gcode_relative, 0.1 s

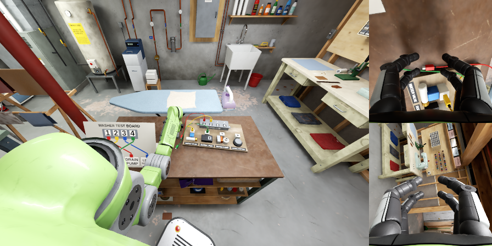R 579 -537 567, 90 -42 -11, 0 -24 97, 30, tips 18 -23 147, 18 23 147, -18 23 147, -18 -23 147. L 593 369 57, 19 11 -98, 94 25 21, 45, tips 19 31 146, 18 -31 146, -18 -31 146, -18 31 147. Base. Head 29 46. Camera 104 38 774, 61 33 -72, 48 -88 0

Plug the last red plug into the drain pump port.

T2 G91 G1 X0.4 Y-2.5 Z-8.4 A0.0 B0.0 C0.0 S45.1
